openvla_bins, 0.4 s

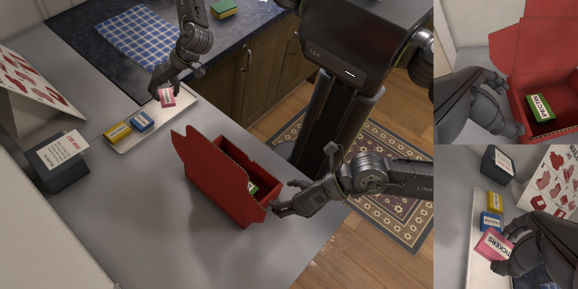R -148 -145 1024, -2 57 82, -97 18 -15, 37, tips 12 15 104, 20 64 105, 5 64 105, -9 35 47, -18 35 43. L 156 119 824, -48 3 87, 64 -67 37, 58, tips 12 -4 105, 20 -75 105, 5 -74 105, -8 -34 55, -18 -33 50. Base. Camera 841, 2 -57 -82

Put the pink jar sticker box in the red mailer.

151 144 101 130 95 82 68 128 128 128 128 128 128 128 128 128 128 128 128 128 128 128 128 128 128 128 128 128 183 128 128 128 128 128 128 128 128 128 128 128 128 128 128 128 128 128 128
